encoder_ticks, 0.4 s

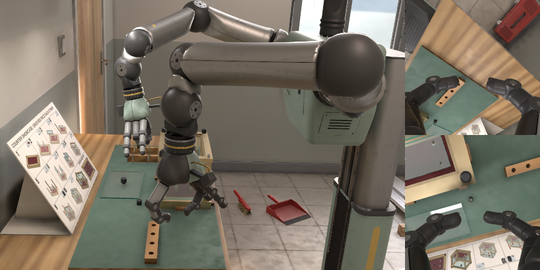R joints 110 12 -117 78 -72 38 77, 548 -53 208, -22 10 -97, 21 98 5, 27, tips 0 -24 129, 23 102 129, 0 21 131, -23 103 129. L joints 130 65 -129 114 -82 14 -10, 457 386 219, 0 -1 -100, 82 57 0, 34, tips 0 27 129, 23 -102 129, 0 -25 131, -23 -100 131. Torso joints 791. Base. Camera 476 1161 656, -7 -95 -32, -100 6 5
3305,2184,719,2941,1226,2480,2925,27,0,-24,129,23,102,129,0,21,131,-23,103,129,3526,2784,583,3343,1120,2207,1929,34,0,27,129,23,-102,129,0,-25,131,-23,-100,131,791,0,0,2048

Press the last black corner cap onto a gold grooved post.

3276,2192,709,2885,1250,2515,3070,27,0,-24,129,23,102,129,0,21,131,-23,102,129,3527,2783,583,3343,1119,2208,1929,34,0,27,129,23,-102,129,0,-25,131,-23,-104,128,791,0,0,2048
